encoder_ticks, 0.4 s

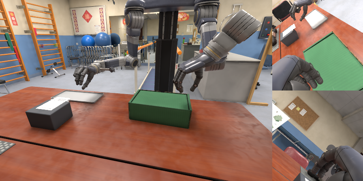R joints -41 -19 70 95 106 -30 -93, 489 -381 841, 77 -2 -64, 64 8 77, 26, tips 15 26 124, 23 68 125, 6 68 125, -10 40 66, -22 39 59. L joints 7 46 -12 69 50 -111 -70, 510 100 869, -8 0 -100, 5 100 0, 24, tips 15 -27 124, 21 -67 125, 4 -66 125, -12 -67 122, -28 -69 109. Torso joints 536. Base. Camera 1011 24 1052, -90 -22 -38, -24 97 -2
1578,1827,2843,3133,3251,1710,993,26,15,26,124,23,68,125,6,68,125,-10,40,66,-22,39,59,2132,2574,1908,2830,2620,785,1253,24,15,-27,124,21,-67,125,4,-66,125,-12,-67,122,-28,-69,109,536,0,0,2048

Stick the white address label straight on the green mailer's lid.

1235,1830,3218,2896,3482,1615,796,30,15,24,125,23,69,125,6,69,125,-10,40,66,-21,39,59,2132,2574,1909,2829,2620,784,1253,24,15,-27,125,21,-67,125,4,-67,126,-12,-67,122,-28,-68,109,536,0,0,2048
